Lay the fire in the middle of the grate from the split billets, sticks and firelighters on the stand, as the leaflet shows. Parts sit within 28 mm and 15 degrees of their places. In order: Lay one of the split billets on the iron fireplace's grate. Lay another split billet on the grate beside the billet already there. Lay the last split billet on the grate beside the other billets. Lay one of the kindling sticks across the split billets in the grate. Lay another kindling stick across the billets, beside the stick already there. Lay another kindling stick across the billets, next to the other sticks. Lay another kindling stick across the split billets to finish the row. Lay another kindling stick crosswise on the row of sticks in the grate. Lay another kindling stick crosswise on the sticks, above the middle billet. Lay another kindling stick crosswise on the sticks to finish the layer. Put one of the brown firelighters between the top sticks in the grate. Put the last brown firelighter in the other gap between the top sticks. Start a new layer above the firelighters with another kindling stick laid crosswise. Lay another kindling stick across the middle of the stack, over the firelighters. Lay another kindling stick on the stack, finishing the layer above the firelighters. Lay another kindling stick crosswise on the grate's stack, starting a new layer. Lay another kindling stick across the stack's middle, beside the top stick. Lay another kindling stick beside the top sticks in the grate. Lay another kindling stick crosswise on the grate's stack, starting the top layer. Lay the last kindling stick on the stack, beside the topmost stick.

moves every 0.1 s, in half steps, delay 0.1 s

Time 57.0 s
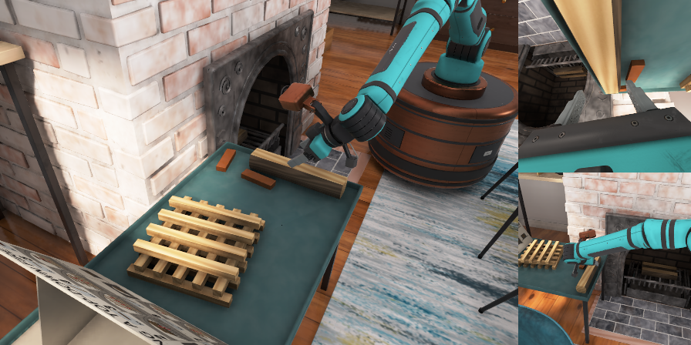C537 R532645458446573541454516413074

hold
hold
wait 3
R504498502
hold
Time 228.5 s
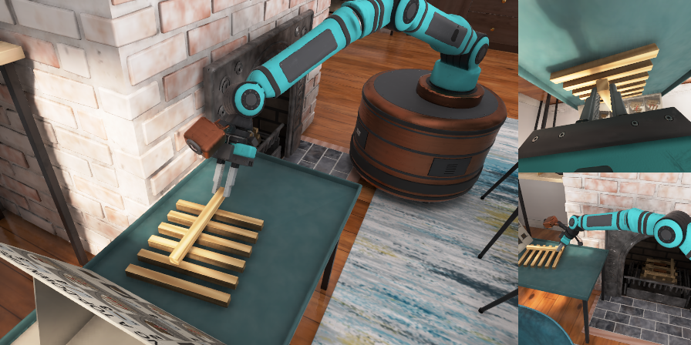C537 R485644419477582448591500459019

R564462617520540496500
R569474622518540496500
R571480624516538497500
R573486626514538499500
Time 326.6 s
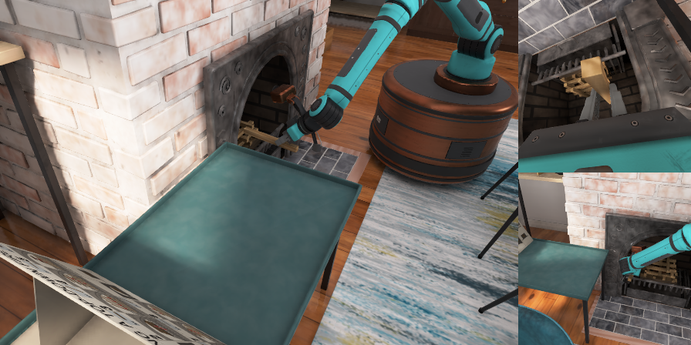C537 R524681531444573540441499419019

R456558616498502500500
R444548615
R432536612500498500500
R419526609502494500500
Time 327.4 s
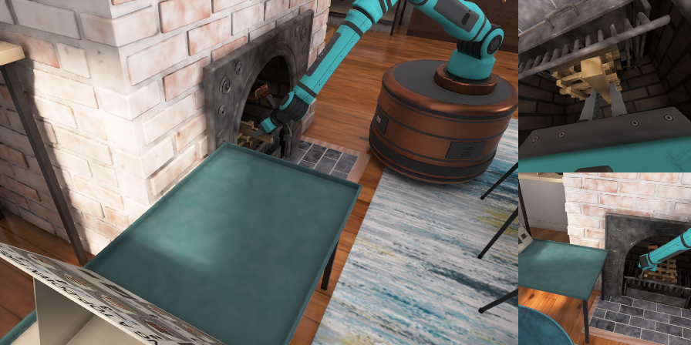C537 R501693568444573538444499417019

R398508595504488504500
R400514593504488504500
R407528586502488504500
R420540575503488506500
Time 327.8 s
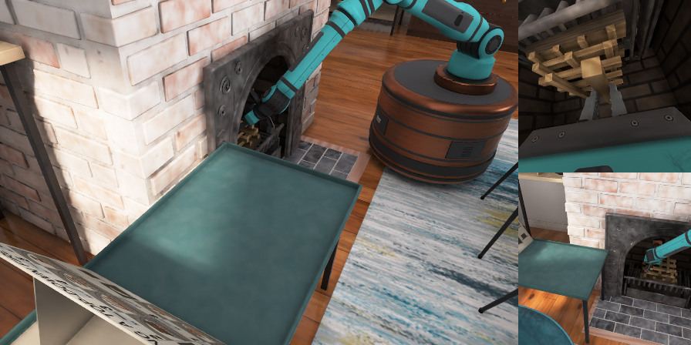C537 R484695583440572536449500414019

R443552557
R461558538500494504500
R479554518
R493544509500498502513
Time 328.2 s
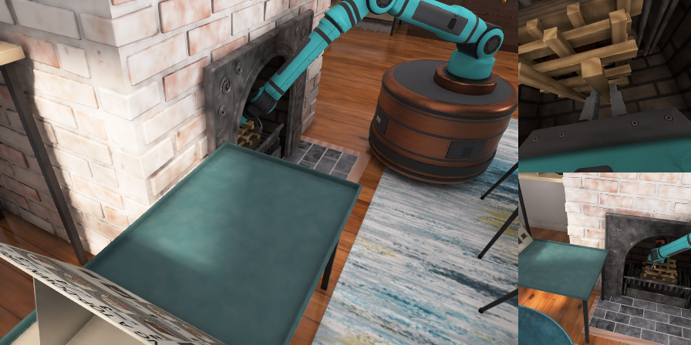C537 R473704593438571533453500412019

R498526504
hold
hold
R504498500
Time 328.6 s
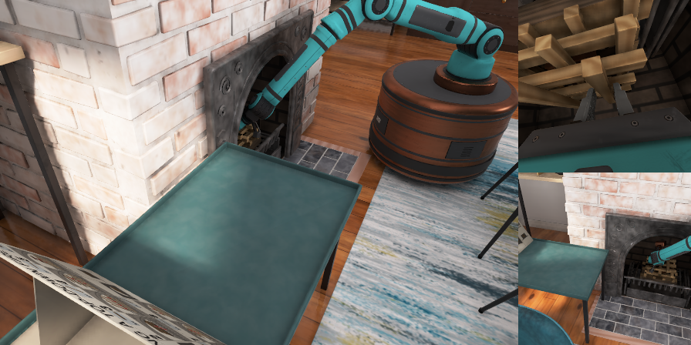C537 R473708593437570533454500411032

R515486493
R527468486
R546444480
R562426475
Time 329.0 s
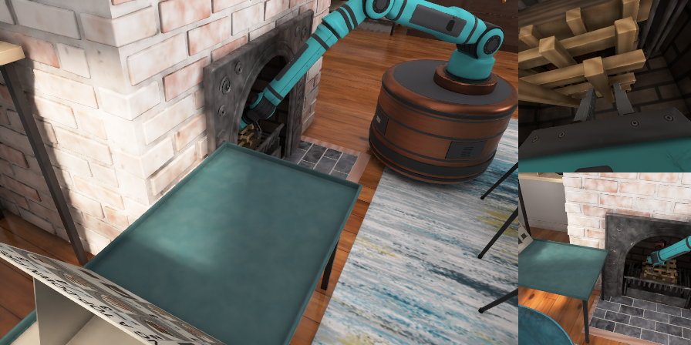C537 R475706592437570533454500411032

R586418470
R604422469502502500500
R612436472
R604454477
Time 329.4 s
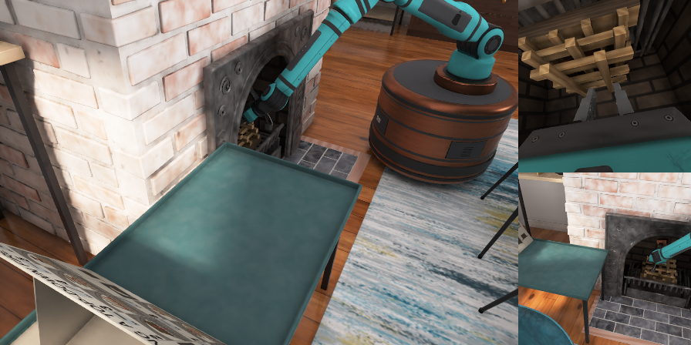C537 R489693587437570533454500411032

R573474486
R539488493
hold
hold
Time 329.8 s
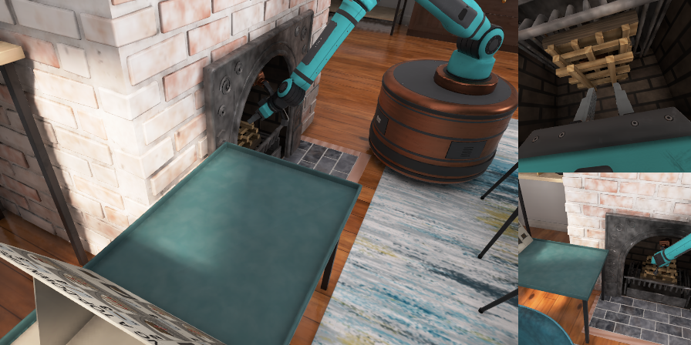C537 R500688585437570534453500412032

hold
hold
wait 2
R502496502
R504496504
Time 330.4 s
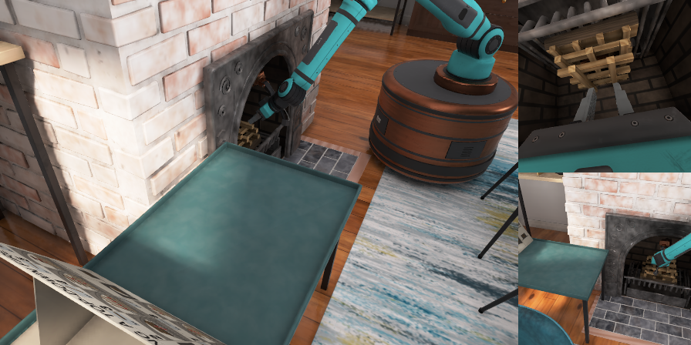C537 R500688585437570534453501412032

hold
hold
hold
R530498495500500500528
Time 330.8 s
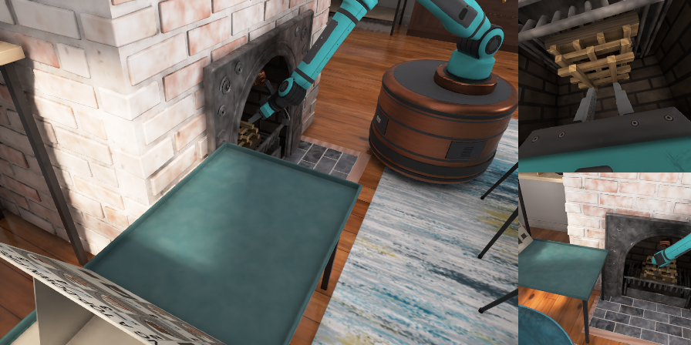C537 R501688585437570534453501412032

R557496491
R589492484
R607490483
R619490482
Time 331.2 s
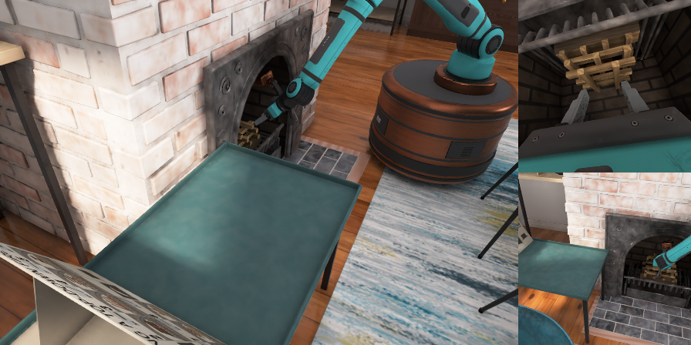C537 R512687583437570534453500412060

R625490483500502498500
R627490481
R625488481500500498500
R625488481
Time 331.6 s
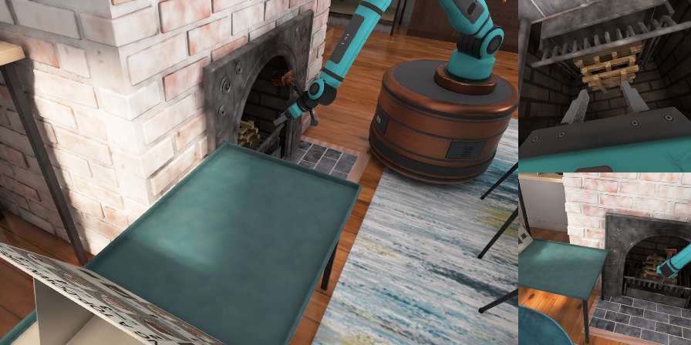C537 R533685580437570534453500412060

R621488483
R611490486498500500500
R595492488498498500500
R564496492
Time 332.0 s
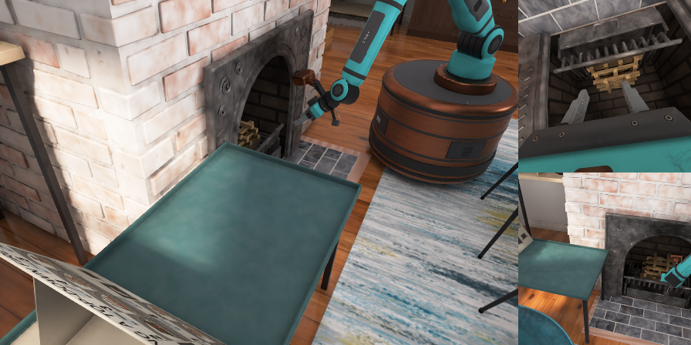C537 R551683578437570533453499411060

R534498495
hold
hold
hold
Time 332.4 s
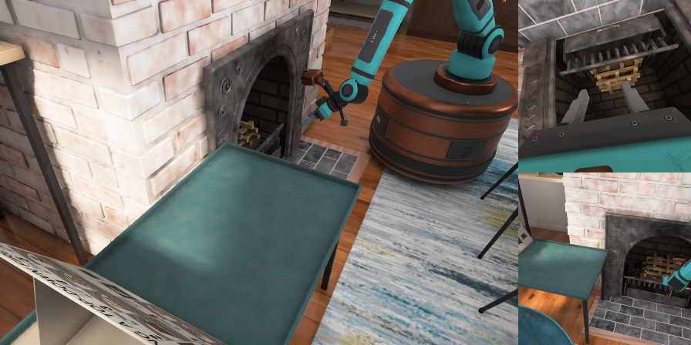C537 R556683577437571532454499411060

hold
hold
hold
hold
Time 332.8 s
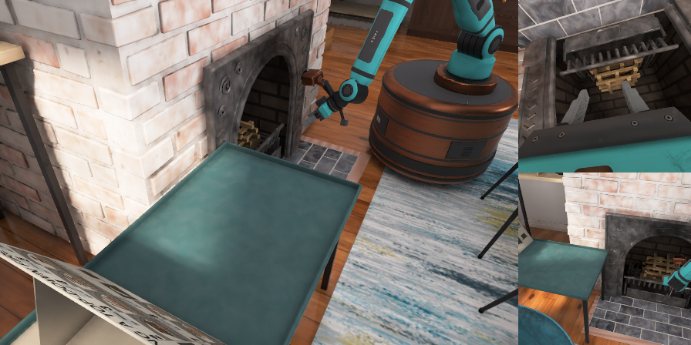C537 R556683577437571532454500411060

hold
hold
hold
hold
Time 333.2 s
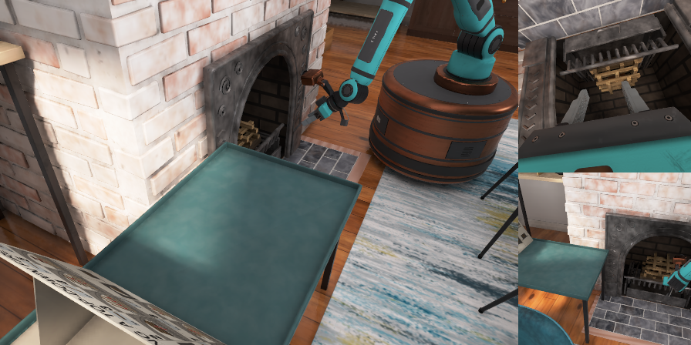C537 R556683577437571532454500411060

done
